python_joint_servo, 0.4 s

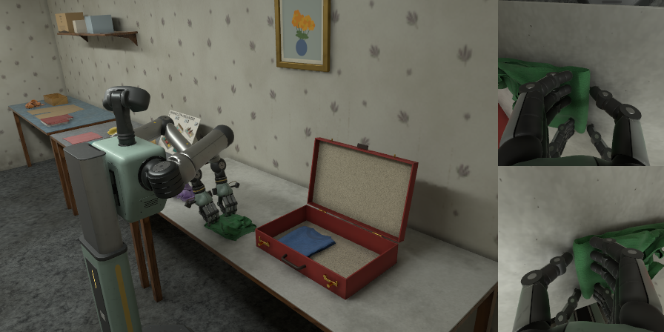R joints 103 -13 -127 75 -72 25 -95, 496 8 24, -8 -28 -96, 0 -96 28, 27, tips 0 -22 144, 23 22 146, 0 22 146, -23 22 146. L joints 96 23 -114 125 -54 -14 95, 388 2 24, 8 -28 -96, 2 96 -28, 28, tips 0 23 144, 23 -22 147, 0 -23 147, -23 -22 147. Torso joints 688. Base. Camera -543 -1434 949, 59 72 -36, 75 -65 -6
right.servo_j([1.795, -0.224, -2.210, 1.317, -1.251, 0.441, -1.662])
right.gripper.move(0.027)
right.move_thumb(0.000, -0.022, 0.144)
right.move_index(0.023, 0.022, 0.146)
right.move_middle(0.000, 0.022, 0.146)
right.move_ring(-0.023, 0.022, 0.146)
left.servo_j([1.673, 0.407, -1.983, 2.174, -0.936, -0.250, 1.662])
left.gripper.move(0.028)
left.move_thumb(0.000, 0.023, 0.144)
left.move_index(0.023, -0.022, 0.147)
left.move_middle(0.000, -0.023, 0.147)
left.move_ring(-0.023, -0.022, 0.147)
torso.move(0.688)
base.move(0.000, 0.000, 0.000)

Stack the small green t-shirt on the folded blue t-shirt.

right.servo_j([1.789, -0.225, -2.216, 1.311, -1.248, 0.441, -1.667])
right.gripper.move(0.025)
right.move_thumb(0.000, -0.022, 0.145)
right.move_index(0.023, 0.020, 0.146)
right.move_middle(0.000, 0.019, 0.147)
right.move_ring(-0.023, 0.020, 0.146)
left.servo_j([1.666, 0.405, -1.987, 2.165, -0.931, -0.250, 1.655])
left.gripper.move(0.026)
left.move_thumb(0.000, 0.022, 0.145)
left.move_index(0.023, -0.019, 0.147)
left.move_middle(0.000, -0.020, 0.147)
left.move_ring(-0.023, -0.019, 0.147)
torso.move(0.687)
base.move(0.000, 0.000, -0.001)
